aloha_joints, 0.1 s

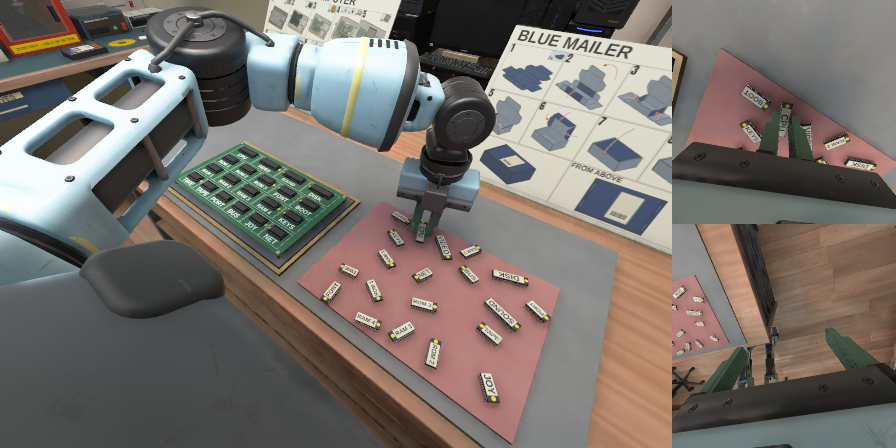R joints 152 57 -86 102 -65 115 -128, 435 -317 284, 0 0 -100, 0 -100 0, 110. L joints 132 29 -107 89 101 -80 77, 559 153 34, 0 0 -100, 35 -94 0, 13. Torso joints 368. Base. Head 39 46. Camera 189 51 410, 53 44 -72, 63 -77 0
[2.298, 0.513, -1.864, 1.551, 1.758, -1.391, 1.350, 0.12, 2.647, 0.993, -1.503, 1.787, -1.128, 2.010, -2.236, 1.00, 0.368, 0.000, 0.000, 0.000, 0.686, 0.811]

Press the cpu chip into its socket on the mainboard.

[2.309, 0.516, -1.856, 1.555, 1.766, -1.403, 1.350, 0.08, 2.648, 0.993, -1.502, 1.788, -1.128, 2.010, -2.236, 1.00, 0.368, 0.000, 0.000, 0.000, 0.684, 0.811]
